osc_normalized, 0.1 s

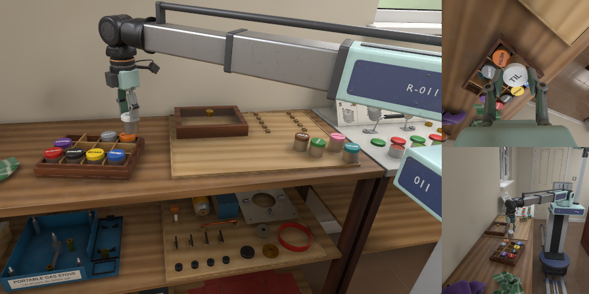R 693 -549 145, -1 0 -100, -52 86 0, 45. Base. Camera 641 278 487, -23 -84 -49, -97 24 4

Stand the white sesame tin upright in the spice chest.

[0.132, -0.007, -0.010, 0.000, 0.000, 0.000, 0.27, 0.000, 0.000, 0.000]
